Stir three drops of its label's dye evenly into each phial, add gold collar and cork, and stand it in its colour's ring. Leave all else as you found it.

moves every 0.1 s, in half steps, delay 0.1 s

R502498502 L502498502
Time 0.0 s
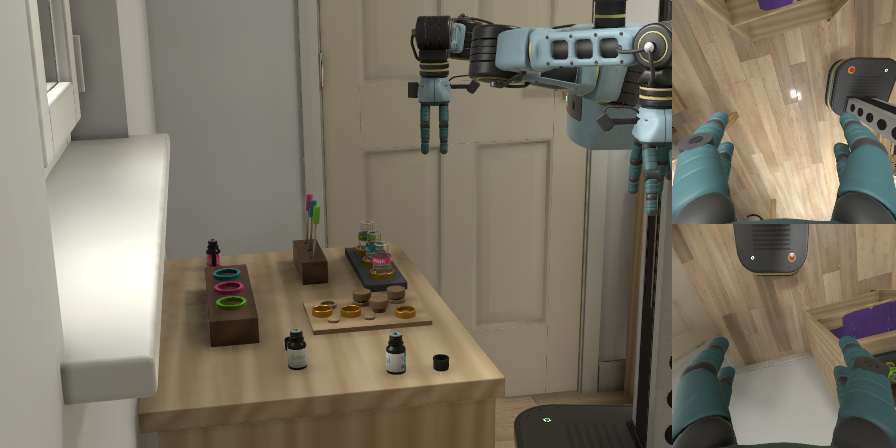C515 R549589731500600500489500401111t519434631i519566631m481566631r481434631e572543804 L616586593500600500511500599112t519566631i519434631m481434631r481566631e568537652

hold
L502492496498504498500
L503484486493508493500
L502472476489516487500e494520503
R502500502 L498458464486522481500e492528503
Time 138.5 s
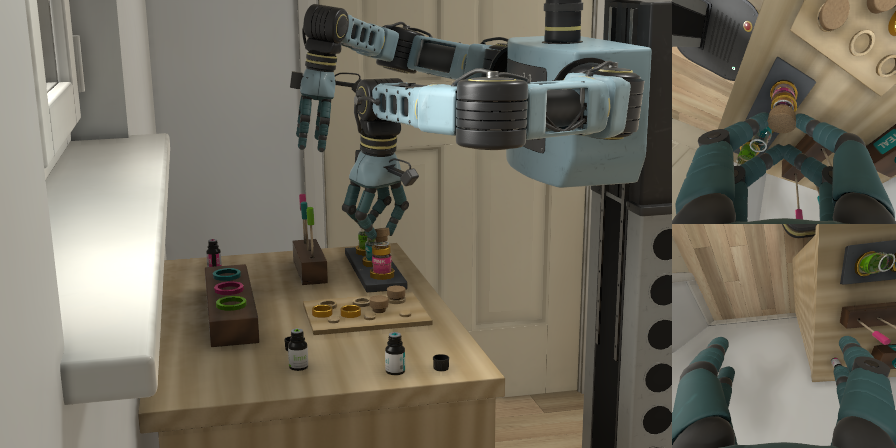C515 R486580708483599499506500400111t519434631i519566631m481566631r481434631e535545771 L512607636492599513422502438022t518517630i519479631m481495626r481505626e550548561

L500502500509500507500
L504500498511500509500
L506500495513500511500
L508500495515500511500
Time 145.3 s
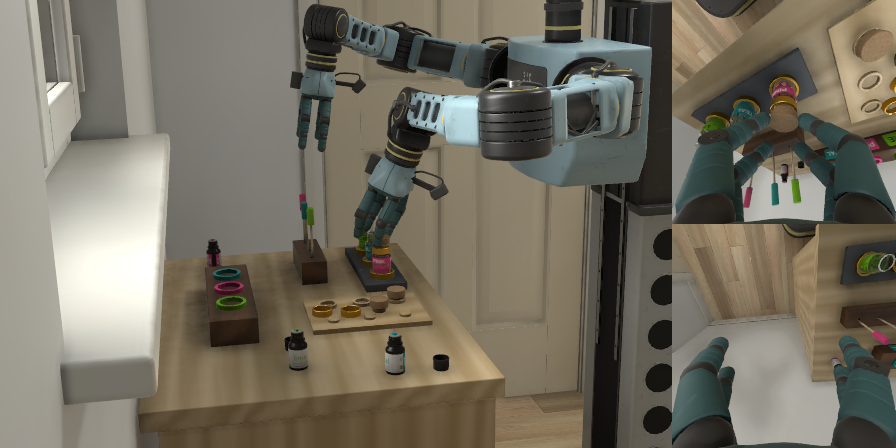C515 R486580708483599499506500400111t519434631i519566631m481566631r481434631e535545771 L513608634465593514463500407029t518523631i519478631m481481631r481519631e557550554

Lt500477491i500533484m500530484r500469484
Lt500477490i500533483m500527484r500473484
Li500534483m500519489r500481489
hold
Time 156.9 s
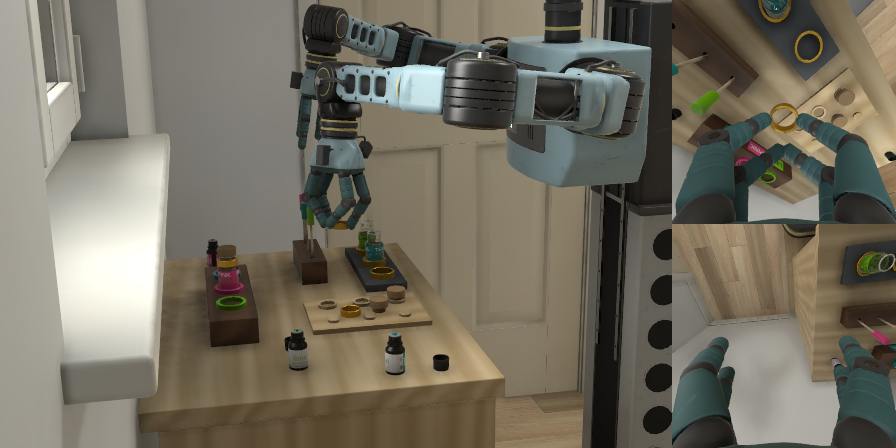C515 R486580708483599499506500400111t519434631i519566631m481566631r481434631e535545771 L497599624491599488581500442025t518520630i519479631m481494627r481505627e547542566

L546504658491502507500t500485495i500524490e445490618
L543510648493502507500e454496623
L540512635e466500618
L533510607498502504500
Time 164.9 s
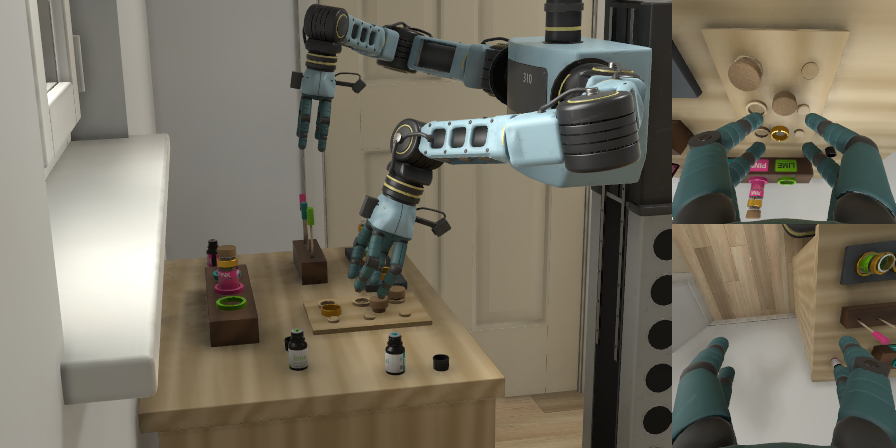C515 R486580708483599499506500400111t519434631i519566631m481566631r481434631e535545771 L509618594463593494515500401043t518530631i519471631m481471631r481529631e580552542

L504528502500502500500
L504514500
hold
L502500500
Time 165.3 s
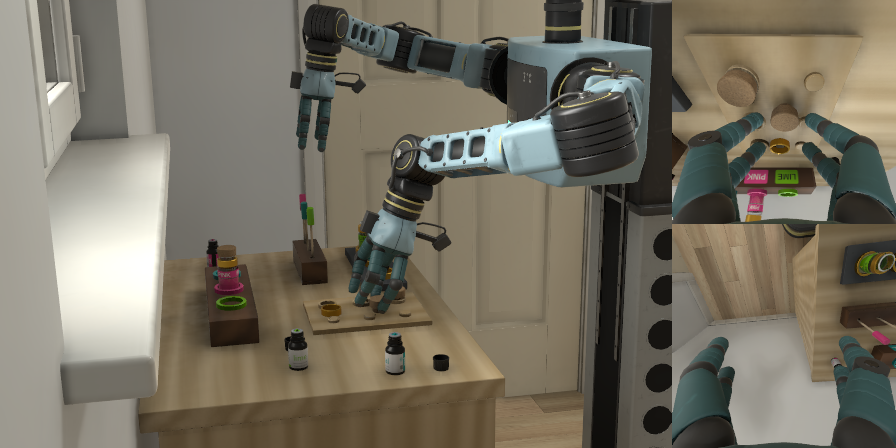C515 R486580708483599499506500400111t519434631i519566631m481566631r481434631e535545771 L509622594463593495514500401043t518530631i519471631m481471631r481529631e579553542

hold
hold
Lt500489500i500511500m500512500r500488500
hold
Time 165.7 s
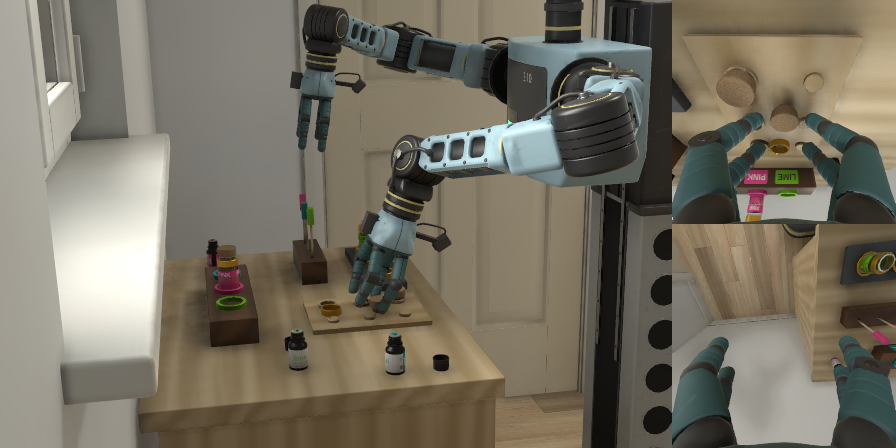C515 R486580708483599499506500400111t519434631i519566631m481566631r481434631e535545771 L509622594463593495514500401042t518529631i519471631m481471631r481529631e579553542

Lt500489500i500511500m500512500r500488500
Lt500497499i500506498m500506498r500494498
Lt500487495i500523491m500520491r500480491
Lt500476488i500537479m500533480r500467480
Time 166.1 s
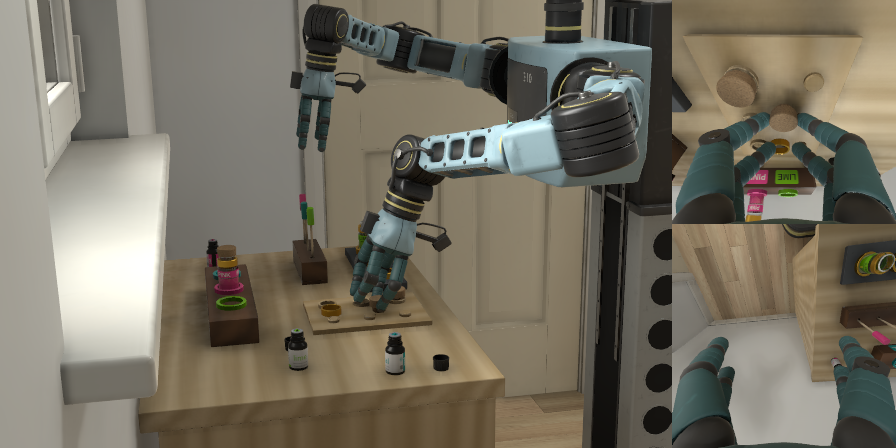C515 R486580708483599499506500400111t519434631i519566631m481566631r481434631e535545771 L509622594463593495514500401025t518520631i519479631m481484630r481516630e579553542

Lt500471485i500542473m500535476r500465476
Lt500473486m500525482r500475482
Lt500471486i500543472m500527481r500473481
hold
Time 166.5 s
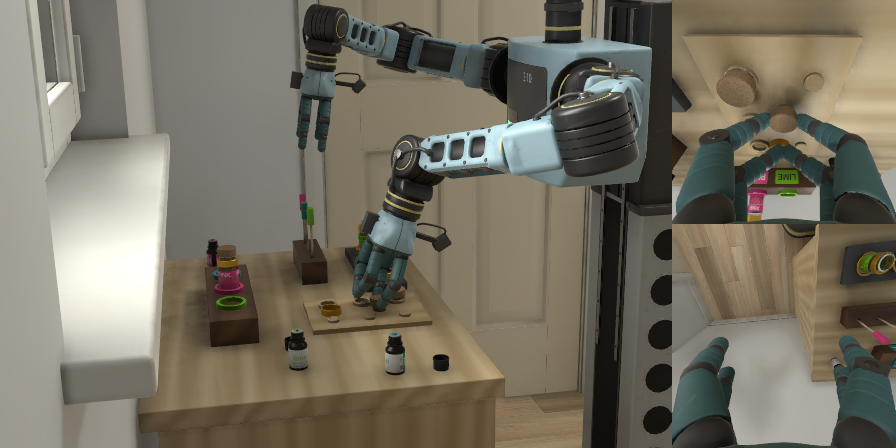C515 R486580708483599499506500400111t519434631i519566631m481566631r481434631e535545771 L509622594463593495514500401022t518518629i519480631m481495625r481505625e579553542

hold
L502480502
L501460510
L500444536500500498500
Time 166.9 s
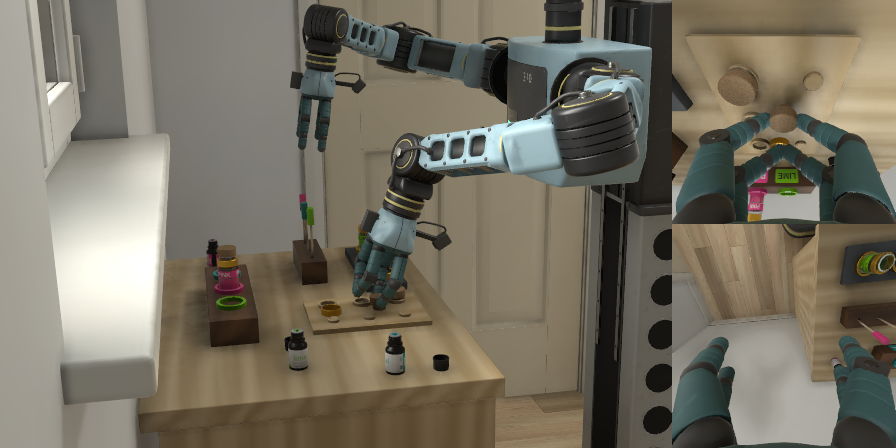C515 R486580708483599499506500400111t519434631i519566631m481566631r481434631e535545771 L509619595463593495514500401022t518518630i519480631m481495626r481505626e579552542

L497440567499500494500
L494444601501500490500
L492452625501500488500e386466568
L492460640503500486500e382466582
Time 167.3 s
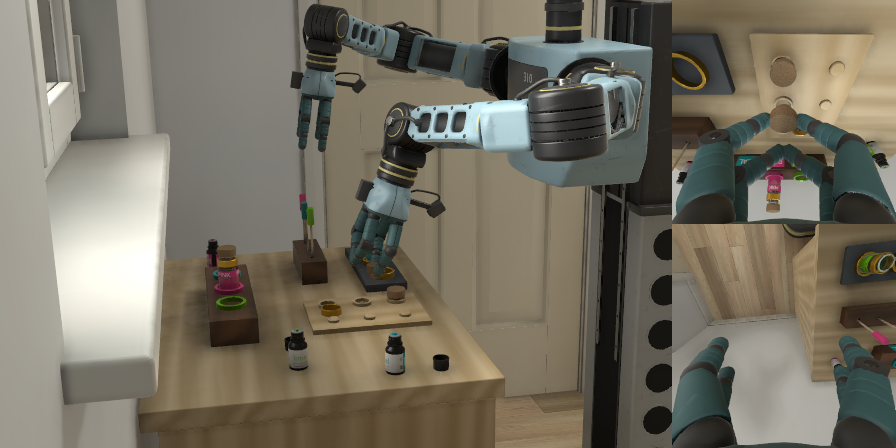C515 R486580708483599499506500400111t519434631i519566631m481566631r481434631e535545771 L508611606467594495514500401022t518518630i519480631m481495626r481505626e571549545

L492464643503500486500e385470598
L494470645504500483500e394480609
L494474645504500483500t500472486i500544471m500527480r500473480e405488616
L495478647505500485500e418492621
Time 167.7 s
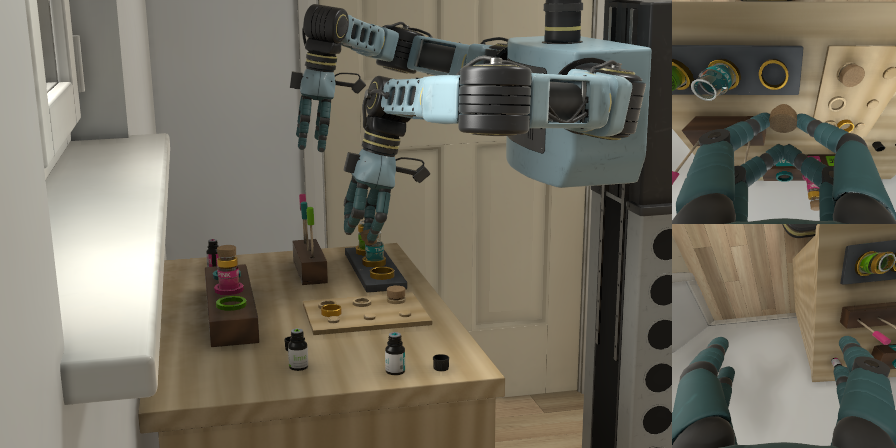C515 R486580708483599499506500400111t519434631i519566631m481566631r481434631e535545771 L507604634477597496515499401022t518518630i519480631m481495626r481505626e547543566

L492480645503500488500e430494626
L493484635503500490500e446496620
L494484619503500492500
L497488591503500494500
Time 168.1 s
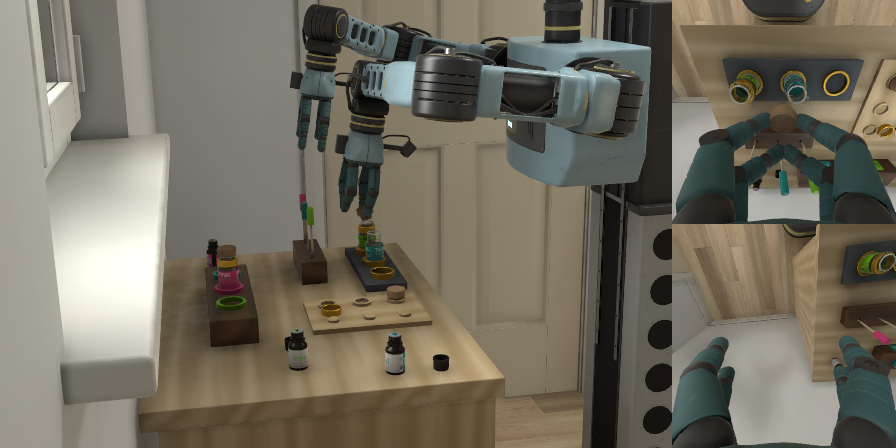C515 R486580708483599499506500400111t519434631i519566631m481566631r481434631e535545771 L505601658484599496515499401022t518518630i519480631m481495626r481505626e537542587

L498492564
L500496536
hold
hold
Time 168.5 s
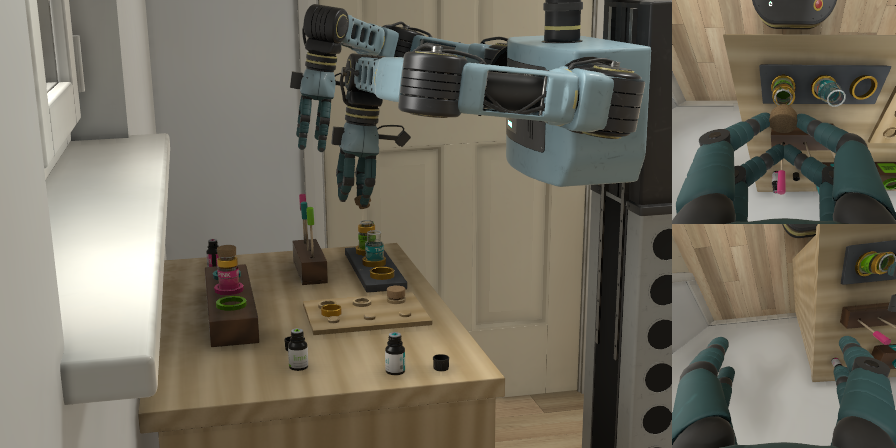C515 R486580708483599499506500400111t519434631i519566631m481566631r481434631e535545771 L505600667486599497515499401022t518518630i519480631m481495626r481505626e535542595

hold
hold
hold
hold
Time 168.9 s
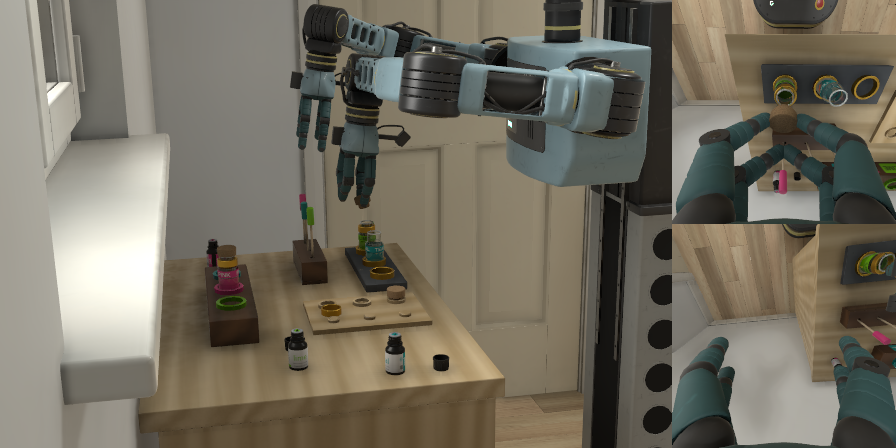C515 R486580708483599499506500400111t519434631i519566631m481566631r481434631e535545771 L505600667486599498515500401022t518518630i519480631m481495626r481505626e535542595

L502500496
hold
hold
hold
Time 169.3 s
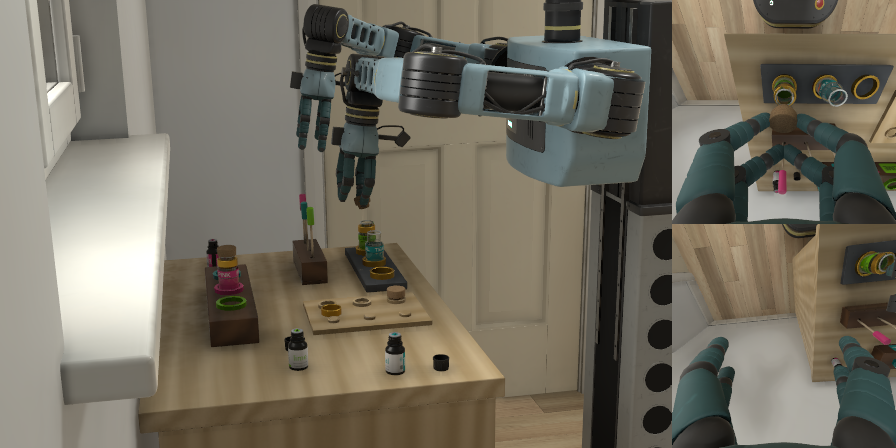C515 R486580708483599499506500400111t519434631i519566631m481566631r481434631e535545771 L505600667486599498515500401022t518518630i519480631m481495626r481505626e535542595

hold
L508514497502500500500
L512530497504498502500
L512536497
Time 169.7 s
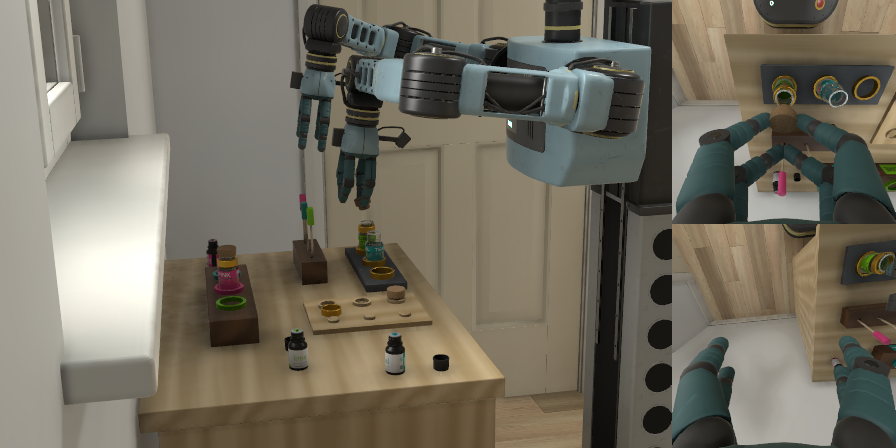C515 R486580708483599499506500400111t519434631i519566631m481566631r481434631e535545771 L505603667486599498515501401022t518518630i519480631m481495626r481505626e535543594

L506530497
L502520498502500502500
L496512498500500504500
L498504496501500508500
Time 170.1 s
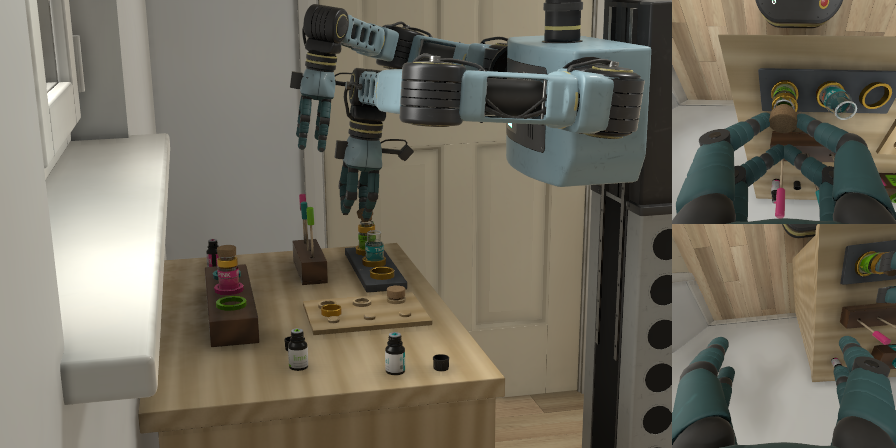C515 R486580708483599499506500400111t519434631i519566631m481566631r481434631e535545771 L506607666485599499516502401022t518518630i519480631m481495626r481505626e535546593

L502502498499500512500
L506500499499500514500
L508500501498500516500
L508500499498500518500
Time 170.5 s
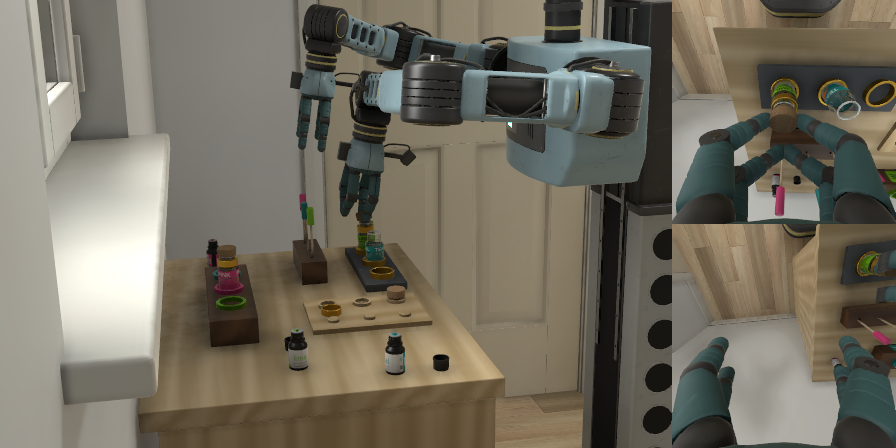C515 R486580708483599499506500400111t519434631i519566631m481566631r481434631e535545771 L506607666477597499516502401022t518518630i519480631m481495626r481505626e535545593

L510500499496500520500e502482502
L510502499496500520500
L510502501496500520500
L508502499497500514500i499544470
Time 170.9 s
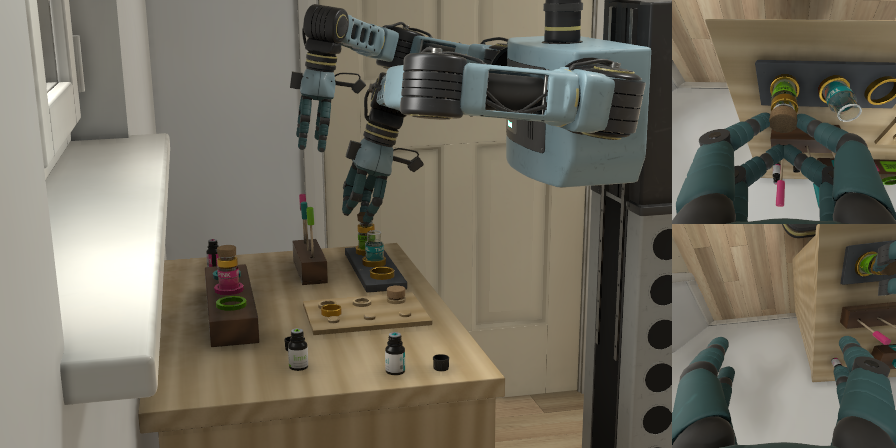C515 R486580708483599499506500400111t519434631i519566631m481566631r481434631e535545771 L506608667467594497515502401022t518518630i519480631m481495626r481505626e535543593

hold
hold
hold
Lt500479491i499536480m500521486r500479486
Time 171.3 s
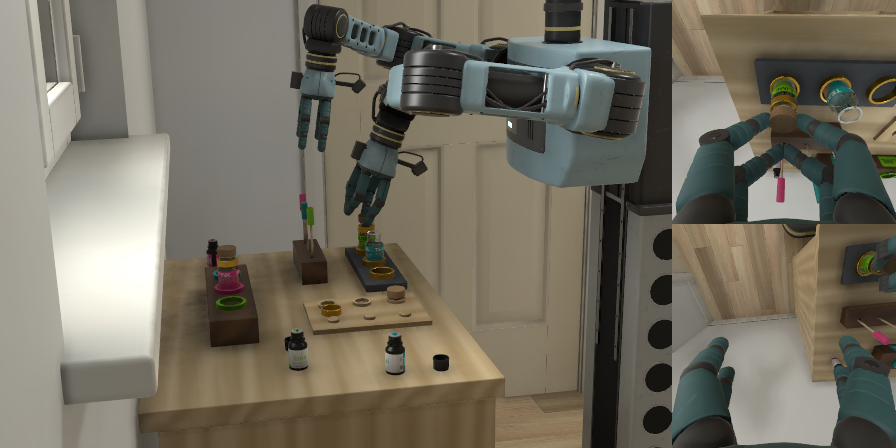C515 R486580708483599499506500400111t519434631i519566631m481566631r481434631e535545771 L507608667462593496515502401022t518518630i519480631m481495626r481505626e535542594

Lt500492497i500513495m500508496r500492496
Lt500501500i500499500m500499500r500501500
Lt500503500i500497500m500497500r500503500
Lt500505500i500495500m500495500r500505500
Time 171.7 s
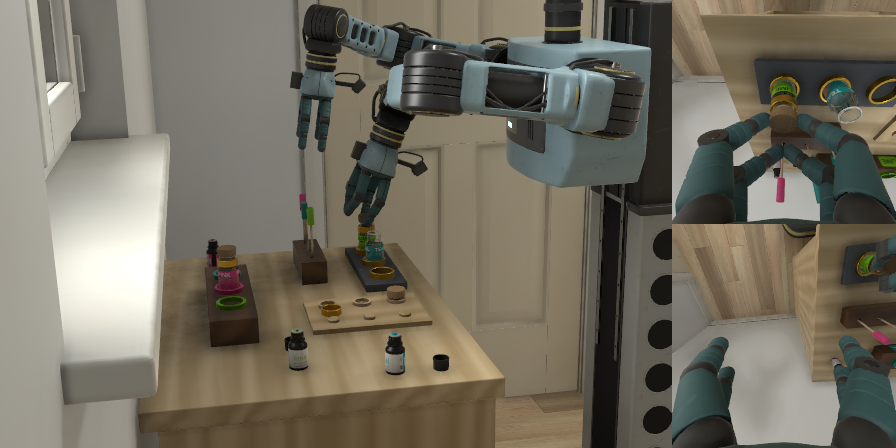C515 R486580708483599499506500400111t519434631i519566631m481566631r481434631e535545771 L507608667463593496515502401027t518520630i519478631m481493627r481507627e535542594

Lt500511501i500491500m500484503r500516503
Lm500482504r500518504
Lt500504501i500496500m500484504r500516504
Lm500490502r500510502
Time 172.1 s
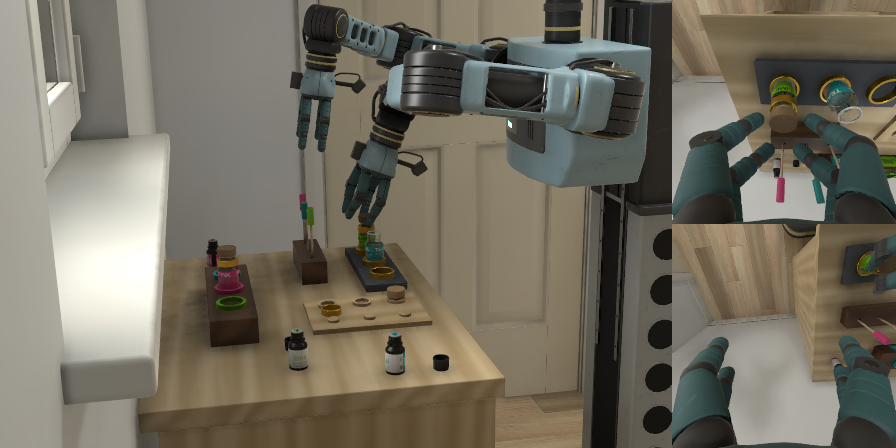C515 R486580708483599499506500400111t519434631i519566631m481566631r481434631e535545771 L507608667463593496515502401043t518530631i519471631m481479629r481521629e535542594

hold
Lm500497500r500503500
hold
hold
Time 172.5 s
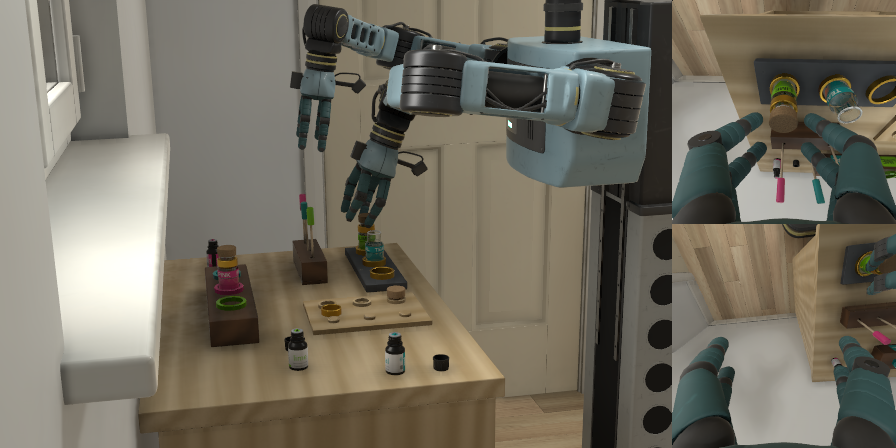C515 R486580708483599499506500400111t519434631i519566631m481566631r481434631e535545771 L507608667463593496515502401042t518529631i519470631m481472631r481528631e535542594

hold
L502496500
L502482500498500500500
L502470504
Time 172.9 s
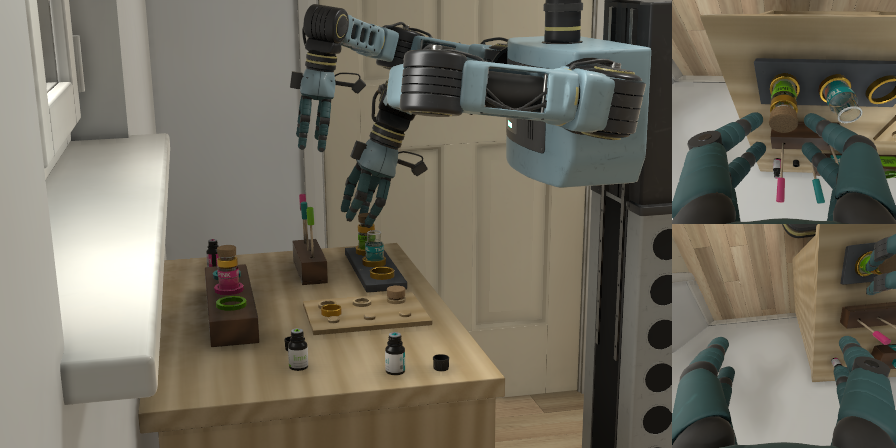C515 R486580708483599499506500400111t519434631i519566631m481566631r481434631e535545771 L507608667463593496515502401042t518529631i519470631m481472631r481528631e535542594

L500468518496500500500
L499476534
L496492541
L497506534
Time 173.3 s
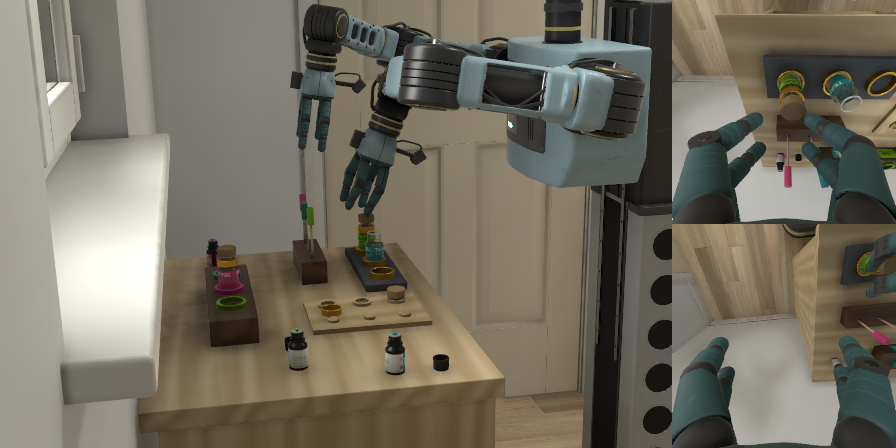C515 R486580708483599499506500400111t519434631i519566631m481566631r481434631e535545771 L506603671463593494515500401042t518529631i519470631m481472631r481528631e534540599

L498516520
L499520508
L498524500t501500500
L496530498
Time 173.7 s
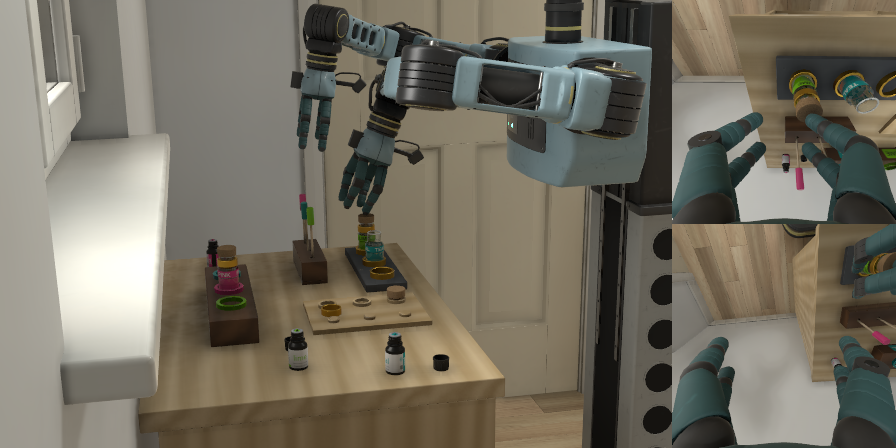C515 R486580708483599499506500400111t519434631i519566631m481566631r481434631e535545771 L506604674463593493515499401044t518530631i519470631m481472631r481528631e534541602

L496528498
Lt502499501
Lt502498502
hold
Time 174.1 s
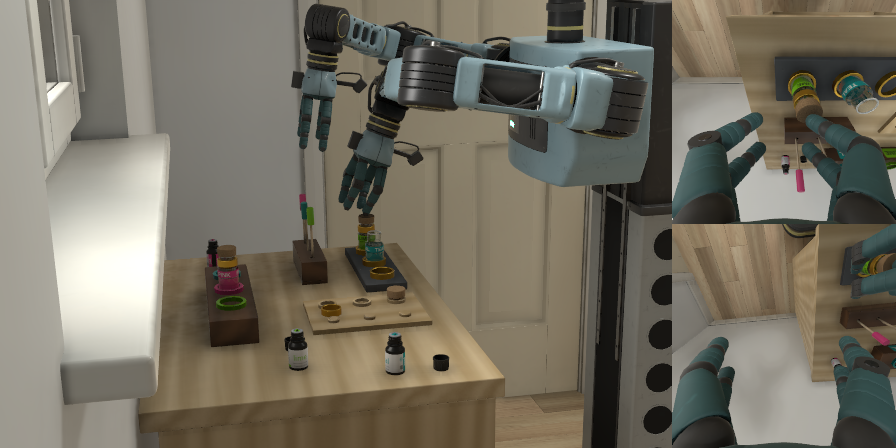C515 R486580708483599499506500400111t519434631i519566631m481566631r481434631e535545771 L506605674464593492515497401044t518530629i519470631m481472631r481528631e534542604

Lt502498503
hold
L498514500t503498503
L500496500
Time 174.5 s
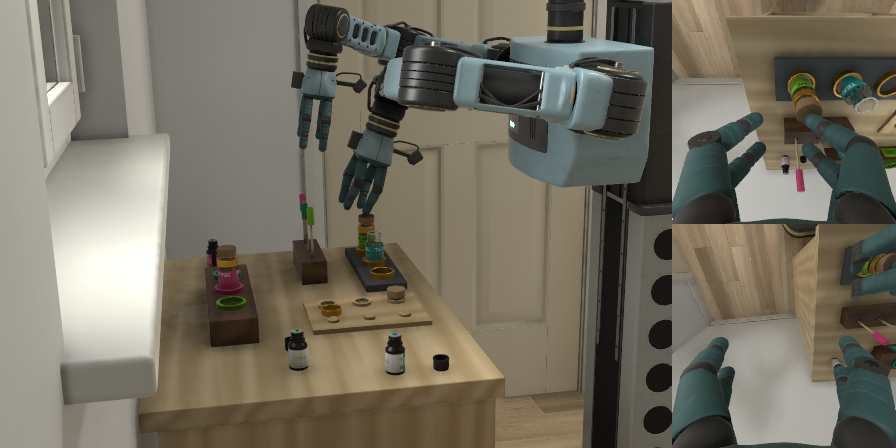C515 R486580708483599499506500400111t519434631i519566631m481566631r481434631e535545771 L506605674464593491515497401043t518530631i519470631m481472631r481528631e534541604

L503482494
L506470481
L511478469t501498500e506482461
L512506457t499500499
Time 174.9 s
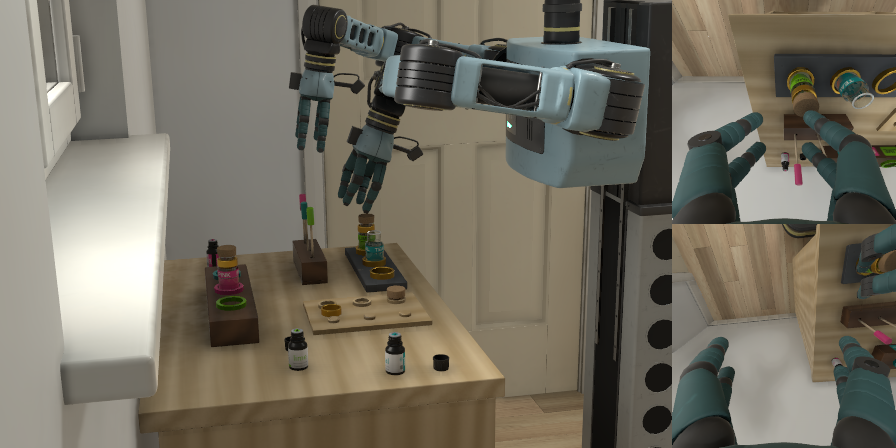C515 R485581708483599499506500400111t519434631i519566631m481566631r481434631e535545771 L506602673463593493515499401042t521528633i519470631m481472631r481528631e534540602

L508532461t498501498
L503542474
L501534488
L502520496
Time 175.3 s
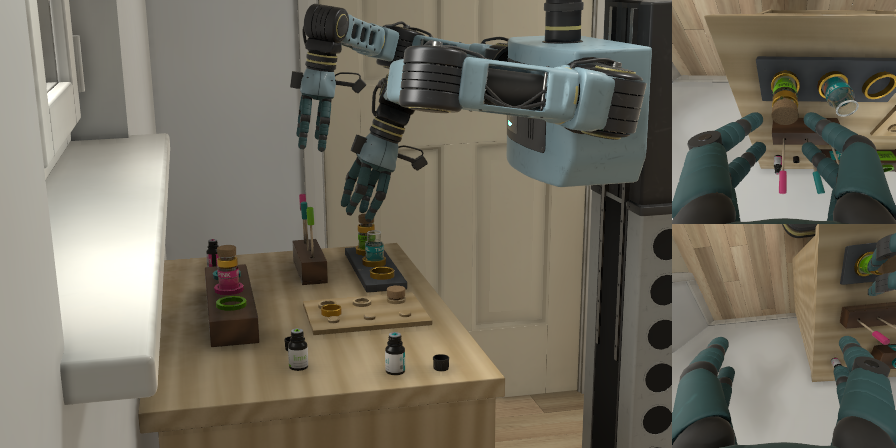C515 R486580708483599499506500400111t519434631i519566631m481566631r481434631e535545771 L507606667463593494515500401042t519528631i519470631m481472631r481528631e535541596

hold
hold
hold
hold
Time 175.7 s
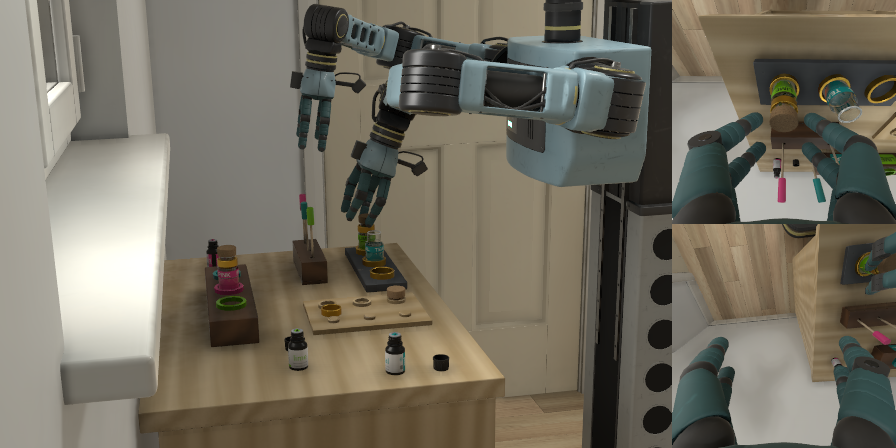C515 R486580708483599499506500400111t519434631i519566631m481566631r481434631e535545771 L507608667463593494515500401042t519529631i519470631m481472631r481528631e535542595

Lt500489500i500511500m500511500r500489500
hold
Lt500493500i500508500m500507500r500493500
Lt500495499i500509498m500509498r500491498
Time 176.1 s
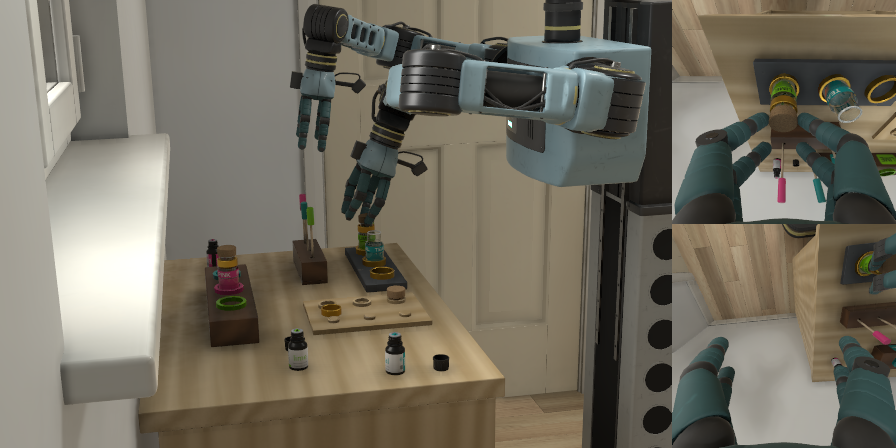C515 R486580708483599499506500400111t519434631i519566631m481566631r481434631e535545771 L507608667463593494515500401026t519520631i519478631m481480631r481520631e535542595

Lt500487495i500521492m500519492r500481492
Lt500479491i500532484m500530485r500470485
Lt500479490i500532483m500525486r500475486
Lt500477490i500535482m500519490r500481490
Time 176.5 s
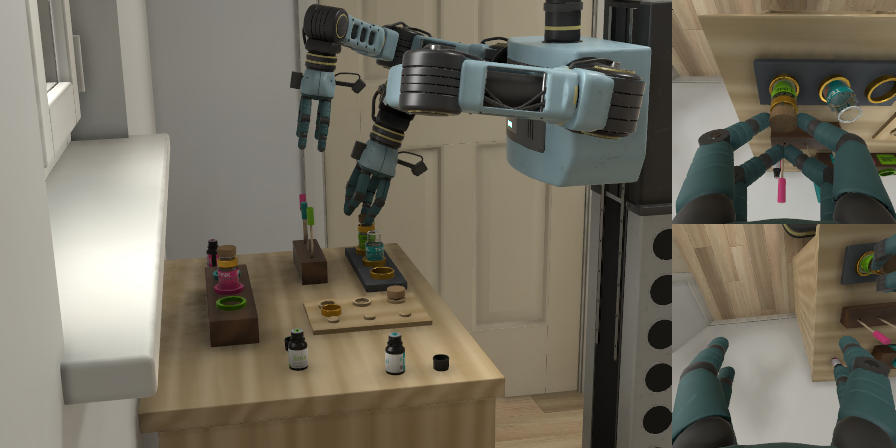C515 R486580708483599499506500400111t519434631i519566631m481566631r481434631e535545771 L507608667463593494515500401022t519518630i519480631m481495625r481505625e535542595

hold
hold
L502480498m500518489r500482489
L499456494
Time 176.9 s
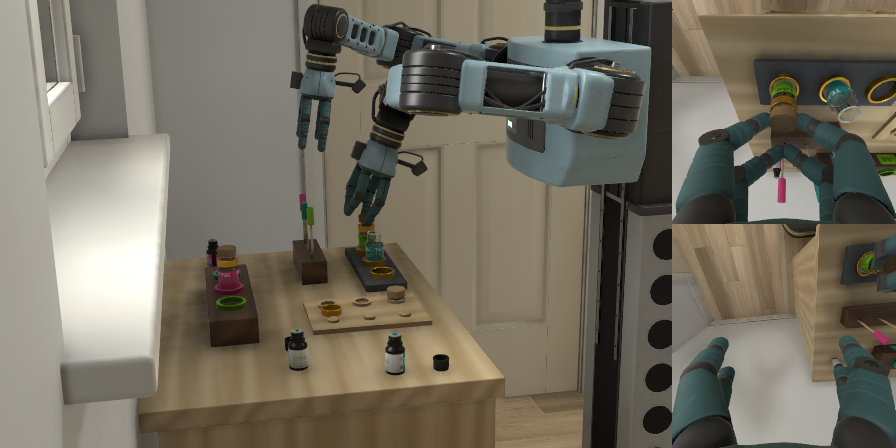C515 R486580708483599499506500400111t519434631i519566631m481566631r481434631e535545771 L507607667463593494515500401022t519518630i519480631m481495626r481505626e535542595

L490428477t500479491i500534483m500517489
L477408454500500502500i500533483r500483489
L461398430498500504500
L449396413499500506500e533458430
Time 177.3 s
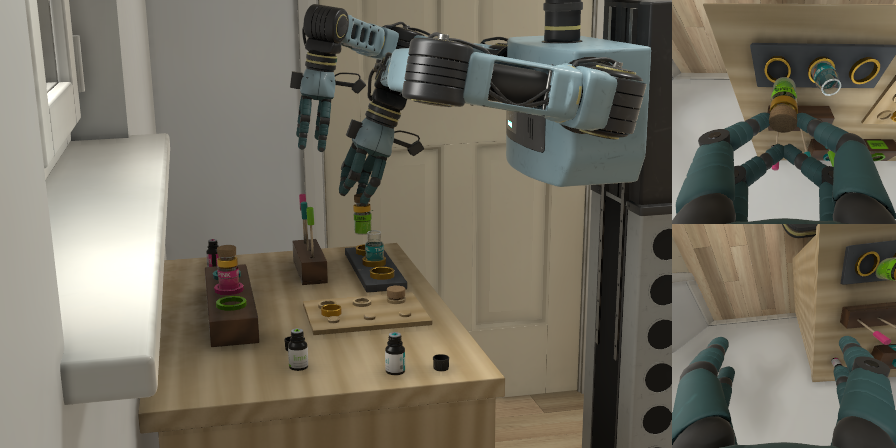C515 R486580708483599499506500400111t519434631i519566631m481566631r481434631e535545771 L503593661462592494515500401022t519518630i519480631m481495626r481505626e537536589

L444396405499500506500e537462430
L442400401499500506500e539468432
L439408396499500506500e540480434
L434424386499500508500e540490436
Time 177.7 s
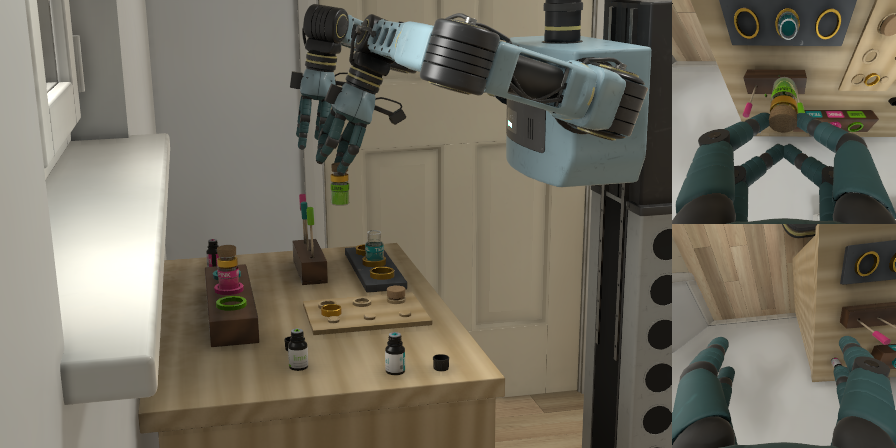C515 R486580708483599499506500400111t519434631i519566631m481566631r481434631e535545771 L493576644459591494515500401022t519518630i519480631m481495626r481505626e544530576

L430446378499500508500e538502438
L425470373497500508500e534512442
L425496371497500508500e531522447
L425520371497500508500e529528451
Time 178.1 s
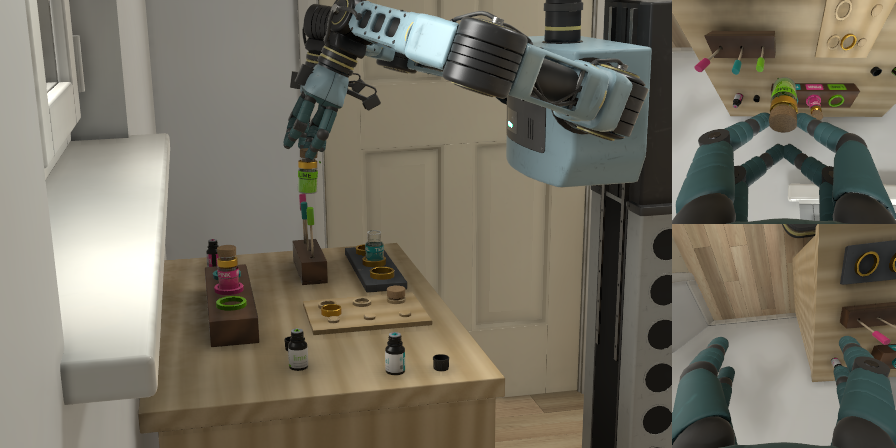C515 R486580708483599499506500400111t519434631i519566631m481566631r481434631e535545771 L480569623455589494514500401022t519518630i519480631m481495626r481505626e551532566

L427546377499498510500
L432568384499498508500
L437584390499500508500
L439594396497500508500
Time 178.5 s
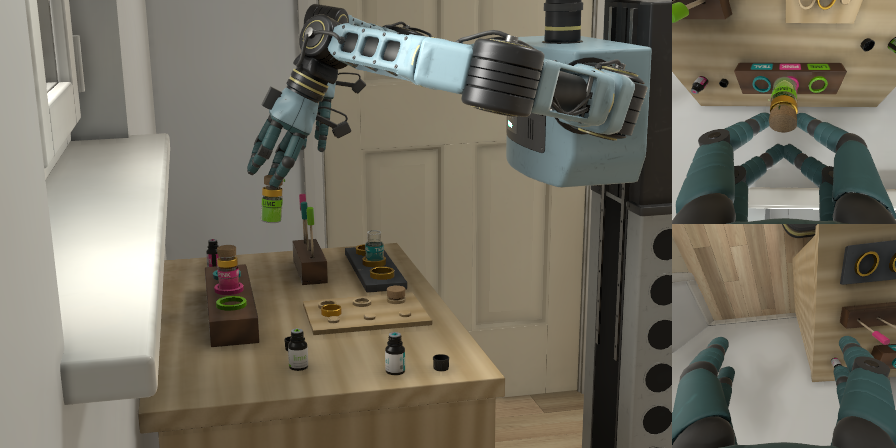C515 R486580708483599499506500400111t519434631i519566631m481566631r481434631e535545771 L467579602451587493515501401022t519518630i519480631m481495626r481505626e554539559

L446592405
L452584418499500506500
L463566435
L473548454
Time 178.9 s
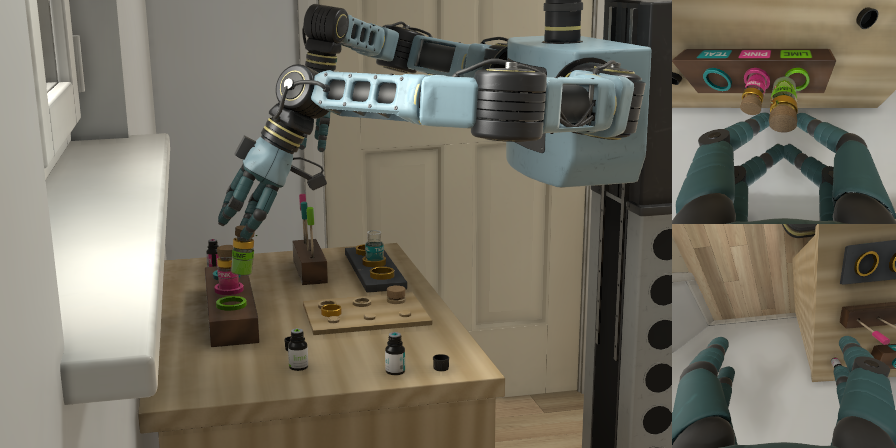C515 R486580708483599499506500400111t519434631i519566631m481566631r481434631e535545771 L458594587449586493514500401022t519518630i519480631m481495626r481505626e555546556

L485528475
L495512490
hold
hold
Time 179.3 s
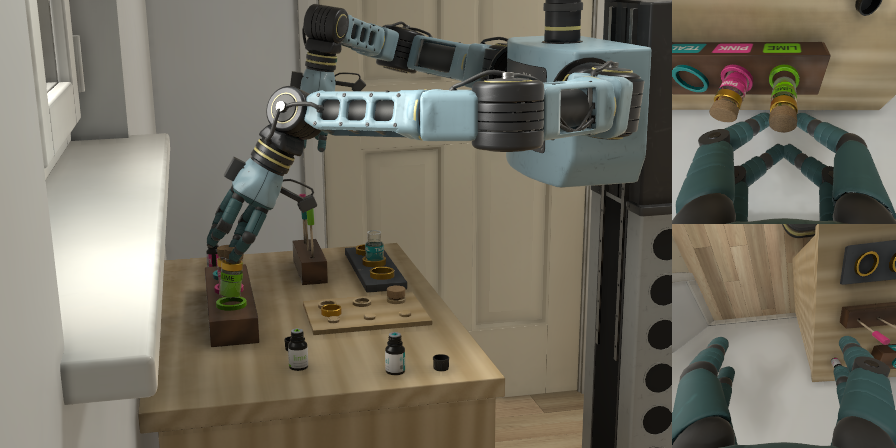C515 R486580708483599499506500400111t519434631i519566631m481566631r481434631e535545771 L456597584448585493514500401022t519518630i519480631m481495626r481505626e555548556

hold
hold
hold
L502498504
